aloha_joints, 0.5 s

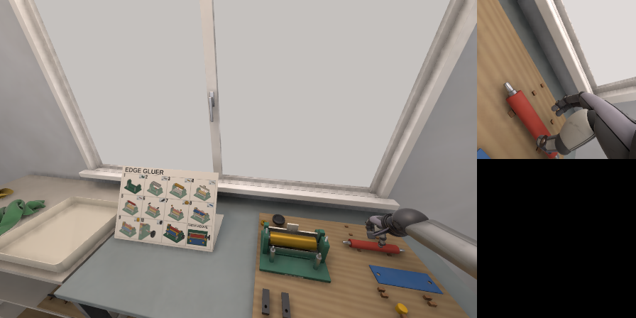R joints 122 56 38 72 -87 -39 15, 610 -417 859, 0 -22 -98, 100 -3 0, 46, tips 13 10 104, 20 68 106, 5 68 105, -8 34 55. Torso joints 660. Base. Head 9 26. Camera 142 11 1365, 89 14 -43, 15 -99 0
[2.130, 0.977, 0.669, 1.254, -1.526, -0.681, 0.259, 0.57, 0.013, 0.010, 0.104, 0.020, 0.068, 0.106, 0.005, 0.068, 0.105, -0.008, 0.034, 0.055, 0.660, 0.000, 0.000, 0.000, 0.155, 0.449]

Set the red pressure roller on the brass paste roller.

[2.081, 0.966, 0.661, 1.220, -1.523, -0.639, 0.241, 0.57, 0.013, 0.010, 0.104, 0.020, 0.069, 0.106, 0.005, 0.068, 0.105, -0.008, 0.034, 0.055, 0.660, 0.000, 0.000, 0.000, 0.155, 0.449]
